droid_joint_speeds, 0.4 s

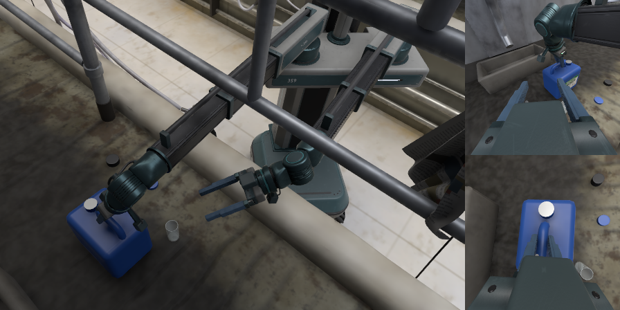R joints 40 217 217 -27 -83 99, 645 -806 205, -20 -42 -88, -70 69 -17, 22. L joints -39 182 182 60 -44 -68, 690 -528 332, 18 -92 -35, -98 -19 -1, 62. Torso joints 628. Camera 1135 -541 1102, -61 9 -79, 7 100 6

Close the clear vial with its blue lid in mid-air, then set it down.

[-0.03, -0.025, -0.025, -0.01, -0.01, 0.02, 0.85, 0.00, -0.002, -0.002, 0.01, 0.00, -0.01, 0.23, 0.000]
